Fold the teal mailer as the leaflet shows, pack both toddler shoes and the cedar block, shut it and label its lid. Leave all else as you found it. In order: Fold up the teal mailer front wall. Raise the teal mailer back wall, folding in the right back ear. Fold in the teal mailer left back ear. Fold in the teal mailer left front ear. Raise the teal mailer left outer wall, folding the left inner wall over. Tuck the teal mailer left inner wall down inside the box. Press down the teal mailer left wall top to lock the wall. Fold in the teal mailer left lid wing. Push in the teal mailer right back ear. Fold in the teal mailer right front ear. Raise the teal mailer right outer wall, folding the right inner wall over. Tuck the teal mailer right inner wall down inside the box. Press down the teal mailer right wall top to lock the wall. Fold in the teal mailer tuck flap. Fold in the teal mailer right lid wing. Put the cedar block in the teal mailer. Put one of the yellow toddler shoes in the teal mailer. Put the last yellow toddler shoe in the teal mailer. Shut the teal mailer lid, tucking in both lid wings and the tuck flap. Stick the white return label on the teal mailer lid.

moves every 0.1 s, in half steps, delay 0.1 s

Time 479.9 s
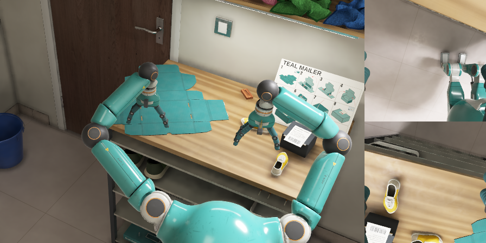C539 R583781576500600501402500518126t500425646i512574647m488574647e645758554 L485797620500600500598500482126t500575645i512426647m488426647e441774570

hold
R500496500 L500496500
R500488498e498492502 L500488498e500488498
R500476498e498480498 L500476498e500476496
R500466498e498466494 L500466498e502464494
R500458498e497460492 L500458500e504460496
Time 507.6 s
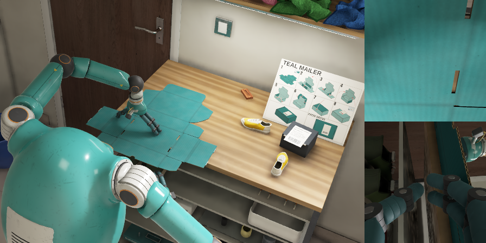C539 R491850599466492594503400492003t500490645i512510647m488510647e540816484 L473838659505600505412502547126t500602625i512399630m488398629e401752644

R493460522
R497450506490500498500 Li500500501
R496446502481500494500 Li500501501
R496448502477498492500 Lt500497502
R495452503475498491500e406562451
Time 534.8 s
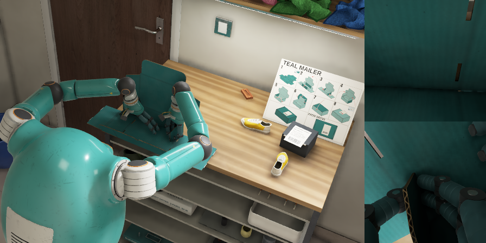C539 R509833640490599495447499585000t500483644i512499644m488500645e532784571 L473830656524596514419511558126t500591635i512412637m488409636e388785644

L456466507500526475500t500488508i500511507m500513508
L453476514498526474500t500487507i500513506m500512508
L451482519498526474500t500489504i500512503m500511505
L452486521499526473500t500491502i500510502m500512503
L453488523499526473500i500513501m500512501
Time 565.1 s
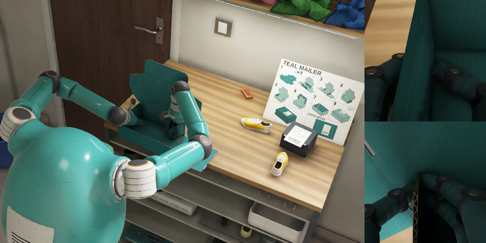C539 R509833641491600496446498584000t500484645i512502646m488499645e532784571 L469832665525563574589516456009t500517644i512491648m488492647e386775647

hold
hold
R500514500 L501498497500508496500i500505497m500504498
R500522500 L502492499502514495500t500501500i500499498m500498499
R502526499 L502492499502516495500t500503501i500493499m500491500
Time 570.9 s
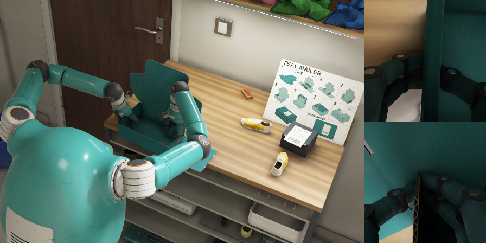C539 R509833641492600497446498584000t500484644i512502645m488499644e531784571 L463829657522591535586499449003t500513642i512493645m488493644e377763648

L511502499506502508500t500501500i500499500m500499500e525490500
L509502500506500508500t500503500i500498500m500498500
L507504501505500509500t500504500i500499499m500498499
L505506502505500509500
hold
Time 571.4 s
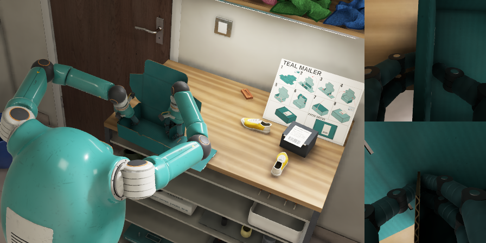C539 R509833641492600497446498584000t500484644i512502645m488499644e532784571 L464829656515591539586507449011t500517642i512488646m488488646e383762648

L504504503
Li500502499
hold
R502502504500500500500
Li500503499m500501500
Lm500502499
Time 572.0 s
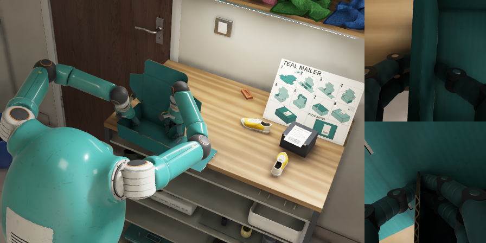C539 R509833641492600497446498584000t500484644i512502645m488499645e531784571 L464830657514591540585510449014t500518642i512487645m488488645e384762648

Li500503498
Lt500498499
Li500504498
hold
R500500500500500500500
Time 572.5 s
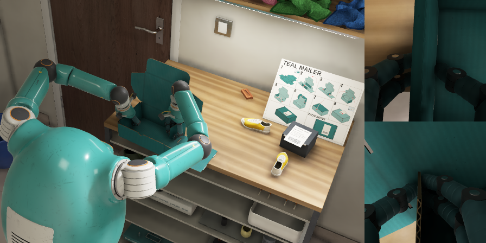C539 R509833642492600497446498584000t500484644i512502645m488499645e532784571 L464830657514591540585510449013t500518642i512488644m488488644e384761648

Li500504499
Lm500501500
hold
Rt500504499i500499500m500496499
Rt500502499m500498499 L496504493502500499500t500498500
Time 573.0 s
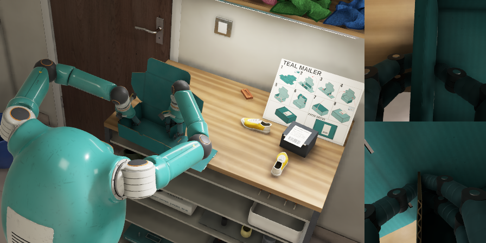C539 R509832642492600498446498584000t500483645i512502645m488499646e532783571 L464830657514591540585510449012t500518642i512489645m488489644e384761648

Rt500499500i500500499m500501500 L491506482502500495500i500504499
Rt500498500i500502500m500502500 L485506476502502492500
Rt500497500i500503500m500503500 L482504475504502491500t500497499
R499498498496500502500t500496500i500505501m500504500 L483504473504500491500m500499500
R500492496t500491500i500515501m500514500 L484504474502500492500
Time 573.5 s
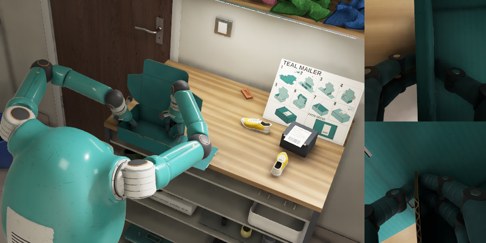C539 R509832642492600498446498584004t500481645i512504645m488501646e532783571 L462830653519589542585507448011t500518643i512490645m488489644e380762648

R500470496502500504500t500488500i500516501m500519500 L490504481501502493500
R497446495507498505500t500489500i500513501m500517501 L494504489i500502499
R496430493511498508500t500492500i500507501 L498502496500500500500t500497498
R497426490513496511500t500499500
R494432494516496514500t500503500i500502500e535472477 Li500502500
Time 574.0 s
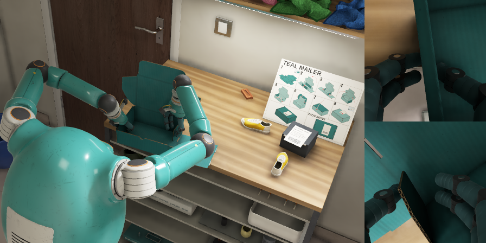C539 R509822641488599501446493584036t500467645i512520646m488520646e535780569 L460830649523587544585503448011t500517642i512490644m488488644e377763648

R486446499522494516500e535476472 Li500501500
R476462502526494518500t500504500 L500502500
R469472505529494521500t500504500
R464482510530492522500t500506500
R465484512530492522500t500506500
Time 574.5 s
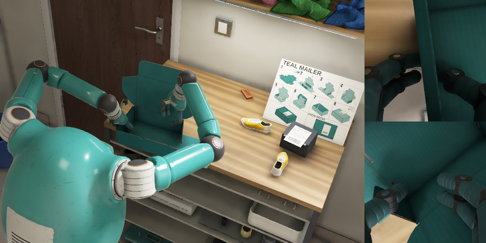C539 R503808641473594521445467576034t500471645i512522646m488522647e542778562 L460831649523587544586503448010t500516641i512489645m488488645e377764648

R464484513530492522500 Lt500499500
R461484512532492522500 Li500501500
R458488515532492522500
R457492521532492522500
R458496527532492522500
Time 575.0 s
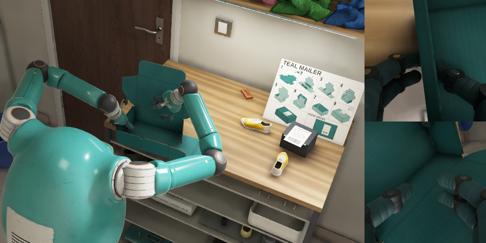C539 R493803645453577543449436558028t500477645i512522646m488522647e544789555 L460831649523587544586503448010t500516641i512489645m488488645e377764648

R458500532533494523500
R454504536531492524500
R450506542530492522500 Lt500499500
R448508546531494520500
R446510547531494520500
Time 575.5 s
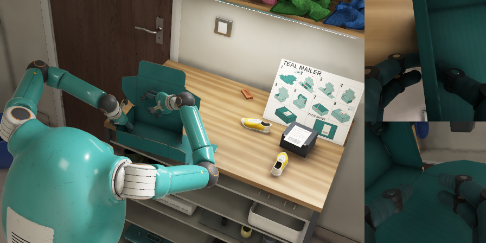C539 R480802654435550557462414533028t500477645i512522646m488522647e537802555 L460831649523587544586503448011t500516642i512489645m488488645e377764648

R446512543522494516500 Li500501499
R446514538
R460508526
R482504512500502500500
hold
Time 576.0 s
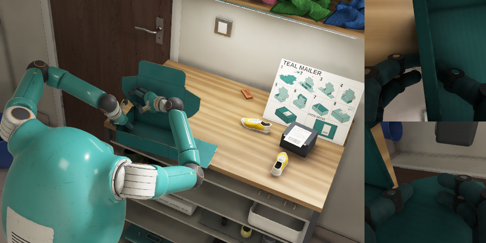C539 R466804665429534561470406518028t500477645i512522646m488522647e526809560 L460831649523587544586503448011t500516642i512489645m488488645e377764648

hold
hold
hold
Lt500499499
R498504496 L496500497
hold
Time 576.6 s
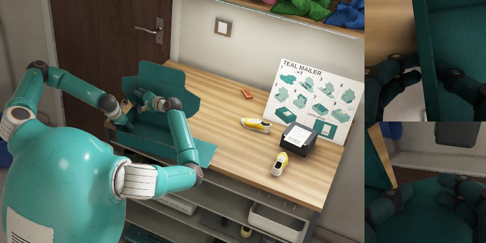C539 R466804665429534562471406518028t500477645i512522646m488522647e525810560 L460831649523587544586503448011t500516642i512489645m488488645e377764648

hold
Li500502500
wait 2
L498496496514500497500t500508504i500496502m500500502
L498492492526500493500
L500492491521500493500m500501502
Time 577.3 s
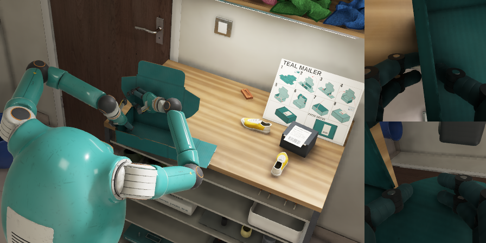C539 R465804664429534562471406518028t500477645i512522646m488522647e526810560 L459830648523585547586505449013t500518642i512488646m488488645e377764648

Lm500504501
Lm500505500
Lm500503499
L500502500t500495499i500505498m500503498
L501502502t500490497i500508497m500506497
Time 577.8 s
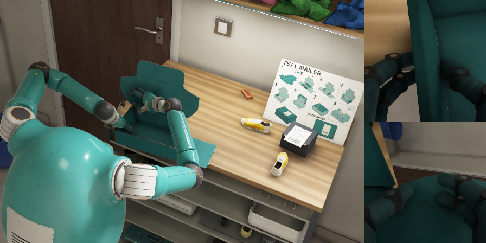C539 R465804664429534562471406518028t500477645i512522646m488522647e525810560 L459829648526580555586507449021t500525645i512484647m488490647e378765648

L505500509t500487496i500510496m500509496
L508500516500498500500t500490497i500508497
L512498518500496500500t500492498i500507498m500507498
L512500518m500506498
L511500517500498500500t500494498i500505499m500506498
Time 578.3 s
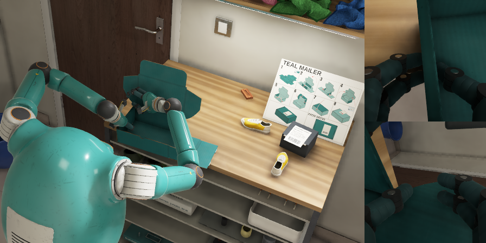C539 R465804664429534562471406518028t500477645i512522646m488522647e525810560 L460829650525580555587507451006t500517643i512491644m488495645e379765648

L509500518500498500500i500505499m500507498
L510498519500496500500t500493498
L511500517
L508500511t500492498i500505499m500508497
hold
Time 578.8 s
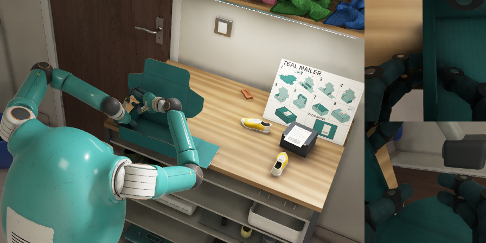C539 R465804664429534562471406518028t500477645i512522646m488522647e525810560 L463829655523580555588507453005t500517644i512493645m488495646e381765648

Lt500492497i500506498m500509496
hold
R500502500
R501510502
R503520505
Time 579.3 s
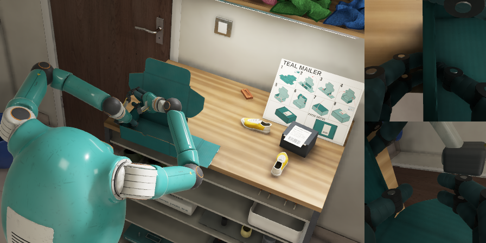C539 R465805664429534562471406518028t500477645i512522646m488522647e525810560 L464829656524580555588507453005t500516644i512493646m488496646e381765648

R505522504
R503518501
R500514500
R500516500t500499501
R498520501
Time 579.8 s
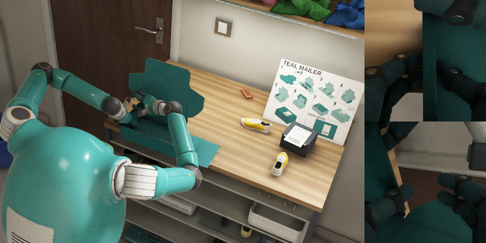C539 R466809665429534562471406518025t500479644i512522646m488522647e524812559 L464829656523580555588507453005t500516644i512493646m488496646e381765648

R498520501t500495502
R498518501t500491503
Rt500488504
Rt500486504
Rt500484504
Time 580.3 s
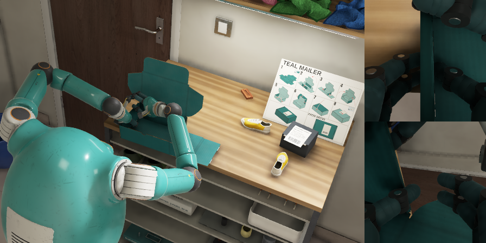C539 R466810665429534562471406517019t500486643i512522646m488522647e524812559 L463829656523580556588507453005t500516644i512493646m488496646e381765648

Rt500482505
R500518500t500480505
R502522499t500478505
R504528500t500477505
R504532500t500475505
R503536501t500472505
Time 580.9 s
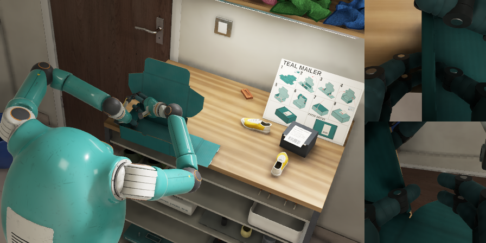C539 R467811665429533562471406517018t500486643i512522646m488522647e524813558 L464829655523580556588507453005t500516644i512493646m488496646e381765648

R503538501t500470505
Rt500467506
R502536499t500464506
Rt500461506
Rt500459506
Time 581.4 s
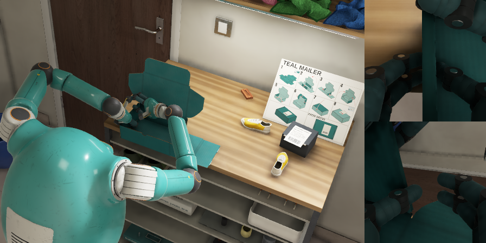C539 R467811665429532563472405516017t500488641i512522646m488522647e524813558 L464830655523580556588507453005t500517644i512493646m488496646e381765648

Rt500457506 Lt500487495i500508497m500512495
Rt500455505 Lt500477489i500516492m500519490
Rt500454505 Lt500470483i500522488m500525485
Lm500525485
R503538501t500455504 Li500522488m500526485
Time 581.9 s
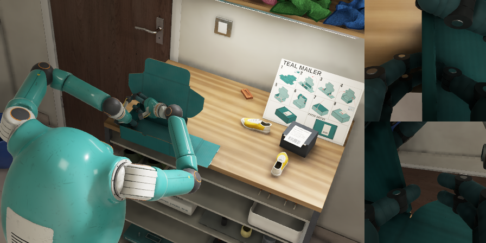C539 R467811665429532563472405516019t500486642i512522646m488522647e524813558 L464830655523580556588507453003t500515644i512494645m488496646e381765648

Rt500455504 Lt500471483
Rt500455504
Rt500455504
hold
hold
L502502504
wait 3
Lt500481491i500514494m500516492
Lt500497499i500503499m500503499
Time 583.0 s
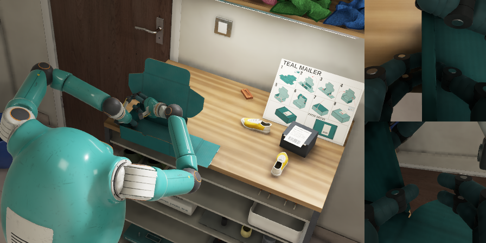C539 R467810665429532563472405516021t500484643i512522646m488522647e524813558 L464830655523580556588507453003t500515644i512494645m488496646e381765648

Lt500501500i500499500m500499500
Lt500502500i500498500m500498500
Lt500503500i500497500m500497500
Lt500506500i500491500m500492500
Lt500510500i500486500m500483499
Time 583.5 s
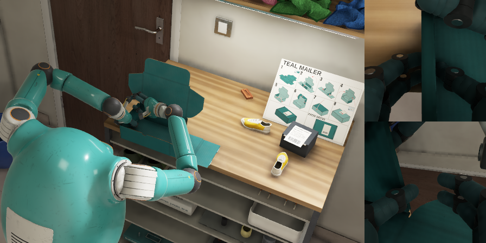C539 R467810664429532563472405516021t500484643i512522646m488522647e524813558 L464830655524580555588507453009t500518645i512491646m488493647e381765648

Lt500507500i500489500m500486500
Lt500502500
Lt500497501
hold
hold
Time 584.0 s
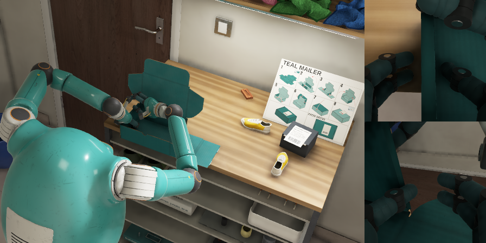C539 R467810664429532563472405516022t500482644i512522646m488522647e524813558 L464830655524580556588507453030t500525645i512479646m488478646e381765648

R503538501
R501528502
R501518502
R501510502
R501504502
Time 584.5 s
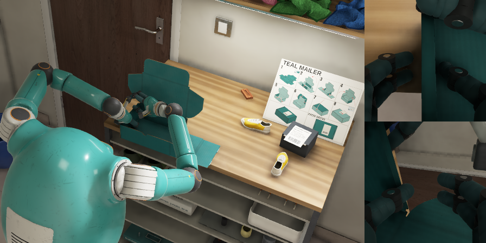C539 R466809665429532562471406516028t500477645i512522646m488522647e524813558 L464830656524580556588507453028t500523646i512479646m488478646e381765648

R503500501t500468500
R503498501497500499500t500474500
R504494498t500481500 L500502500
R504494498t500487500
R504498500t500495500
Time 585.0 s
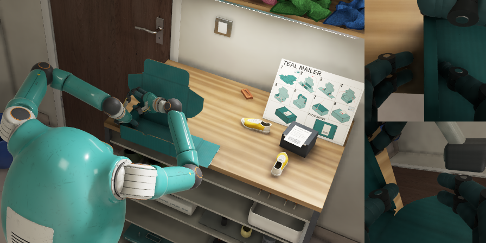C539 R466804665429533562471406517047t500458648i512522646m488522647e525810560 L464829656524580556588507453028t500523646i512479646m488478646e381765648

Rt500502500
Rt500508500
Rt500513499
Rt500517498
Rt500515498
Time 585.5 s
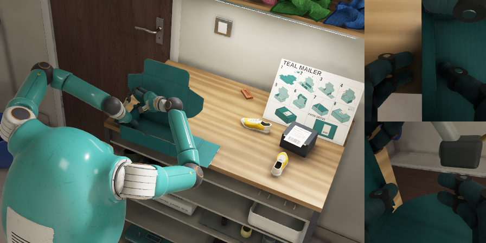C539 R466804665429534562471406517043t500461648i512522646m488522647e526810560 L464829656524580556588507453028t500523646i512479646m488478646e381765648

R498506501 L500508500
R498508501t500505499
L499506498
hold
Rt500501500
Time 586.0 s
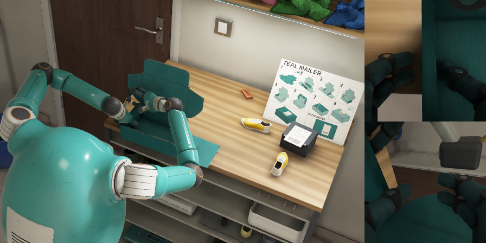C539 R466804665429534562471406518029t500476645i512522646m488522647e525810560 L464830656524580556588507453028t500523646i512479646m488478646e381765648

R502502499 L500504500t500502499i500497500m500497500
R529496482494496489500 Lt500511499i500489500m500489500
R563488464490490476500 Lt500519500i500481500m500481500
R577488457486486469500 Lt500523500i500477500m500477500
R570498458485486467500
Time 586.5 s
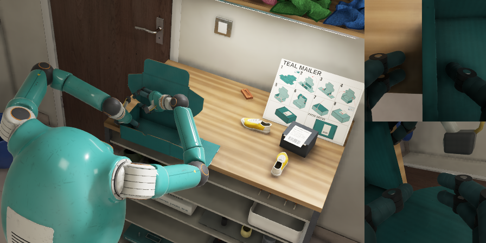C539 R475803660431544557459411520028t500477646i512522646m488522647e530806559 L464830656524580556588507453054t500536645i512466646m488465647e381766648

R558508464483486468500 Lt500509500i500490500
R551516468483486468500
R548520472484486466500
R548520472485486467500 L500500500
R548518472483488468500 L499480494496498500500
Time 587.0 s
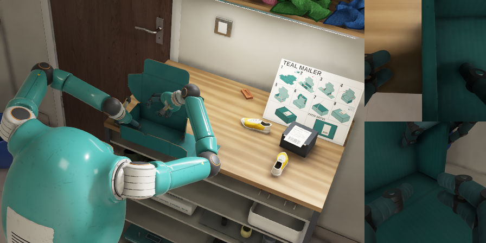C539 R490806651443571540432431525028t500477646i512522646m488522647e540793559 L464830656524580555588507453079t500549646i512453646m488452647e381766648

R546520471483488468500 L495454487490498503500
R539526475486486469500 L495430496481500503500
R534536479486488469500 L498420508471502502500
R523546488487490475500 L499424514468508499500
R511556494490492481500 L497436515471512497500
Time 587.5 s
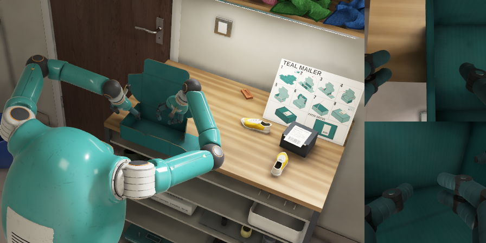C539 R502814644462589524413457524028t500477646i512522646m488522647e542785560 L463815655523588542587501451079t500549646i512453646m488452647e378757648

R502566499492494484500 L491448516482520492500
R500568500494494485500 L486454516492528484500
R498556501497496490500 L481464519497534481500
R497542499 L477470521497534481500
R500530500 L476474524499534480500
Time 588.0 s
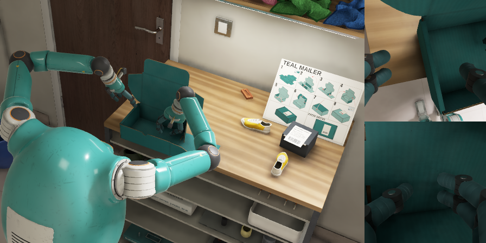C539 R502830643472594517407469521028t500477646i512522646m488522647e539788562 L460802659540588524573485433079t500549646i512452646m488452647e363752646

R500528500 L476476524500534482500
R500526500 L479480529498534483500
Rt500496502 L483480536497534481500
Rt500493503 L492482545499534480500
Rt500491504 L502482551499534480500
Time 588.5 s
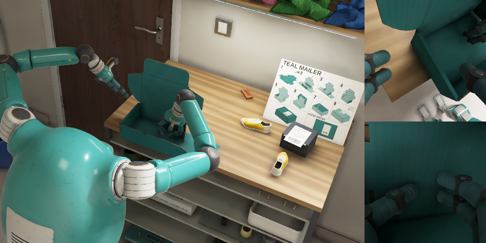C539 R503832643473595518407470521022t500483643i512522646m488522647e539789561 L455795667560580506545473415079t500549646i512452646m488452647e349754642

Rt500490504 L514484556500534482500
Rt500489505 L523484556500530484500
Rt500488505 L539488531501520488500
Rt500487505 L554494496
Rt500487505 L545498465
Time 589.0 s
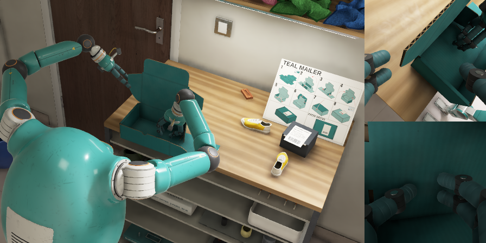C539 R503832643473595518407470521023t500481644i512522646m488522647e539789562 L462791677570571490519468407079t500549646i512452646m488452646e356762645

Rt500486505 L521500450e490486498
Rt500485505e499504498 L499498442500500500500
Rt500485505 L492496438
Rt500484504 L505496436m500503500
Rt500484504 L522500439
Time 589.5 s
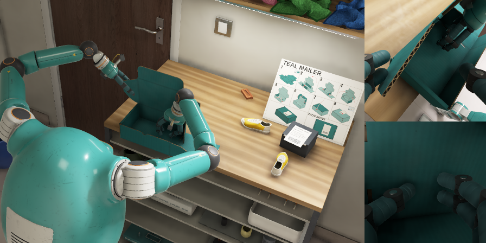C539 R503831643473595518407470521025t500480645i512522646m488522647e539788562 L465791661570571490519468407082t500549646i512452646m488447646e353759644

Rt500484504 L539496445m500508501
Rt500484504 L554496457m500509501
Rt500483504 L565498472m500508501
L567502485i500511502m500502500
R499528498497500504500 L533502489i500518503m500499500
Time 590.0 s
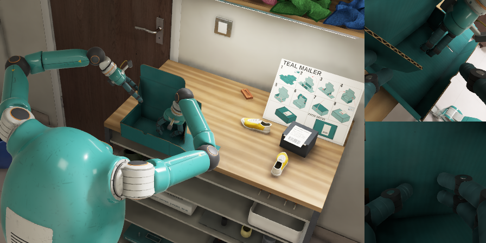C539 R503831644474595518407470521028t500476645i512522646m488522647e539788562 L475790652570571491521468407085t500549646i512440645m488454647e359758646

L485494497i500516502m500498500
R496526497t500486504 L452490499i500511500m500498500
L446490497
L467494497i500503500
Rt500487503 L489498501i500501500
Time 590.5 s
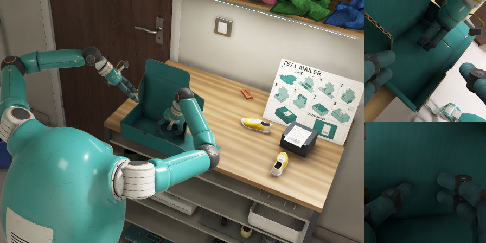C539 R503831644474595518407470521028t500477645i512522646m488522647e539788562 L469788650570571490519468407077t500549646i512458647m488453647e355757645

Li500498500
Rt500488503 Li500497500
Li500495500
Li500495500
Rt500489503 L504500503i500495500
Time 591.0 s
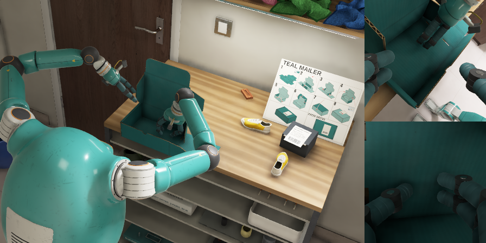C539 R503831644474595518407470521028t500477645i512522646m488522647e539788562 L468788649570571490519468407077t500549646i512457647m488453647e354757644

L506498506i500495500
L504498507i500495500
Rt500489503
Rt500490503
hold
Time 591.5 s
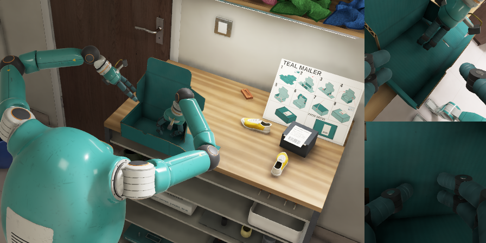C539 R503831644474595518407470521028t500477645i512522646m488522647e539788562 L468788650570571490519468407080t500549646i512452647m488453647e354757644

Lt500503500i500495499m500497500
L502506499500490509500t500511500i500486499m500489500
L503512494501480520500t500516500i500476498m500481500
Rt500490503 L503516489502474524500t500523500i500468496m500477500
L503518489502472524500i500473494
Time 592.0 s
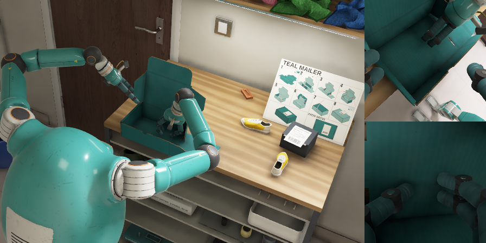C539 R503831644474595518407470521027t500477645i512522646m488522647e539788562 L468789649564577497531471409108t500561646i512435646m488439647e356754645

Rt500491504 L503518489502470526500i500489497m500492499
L503518489502472526500i500504502
L503522489502472526500i500509505
L504528491502472526500i500508504
Rt500490503 L505530493502472524500e560480502
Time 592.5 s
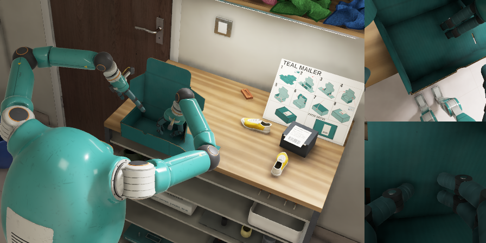C539 R503831644474595518407470521026t500478645i512522646m488522647e539788562 L468795646543589513559484421126t500575646i512422645m488426647e367748646

L505532497502472524500
L505534502502470526500
L506536503502470526500
L509554509502472526500
L512572514503472523500
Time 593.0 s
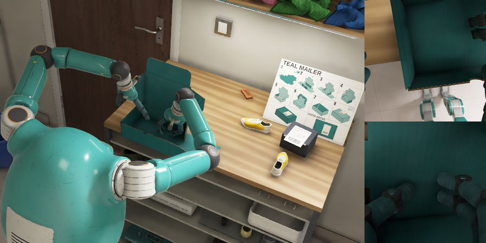C539 R503831644474595518407470521026t500478645i512522646m488522647e539788562 L469804645516596523580502440126t500575646i512426647m488426646e384745646

L512578518502474521500
L510570519502478517500
L511562521501486511500
L512552523500496504500
L511542521
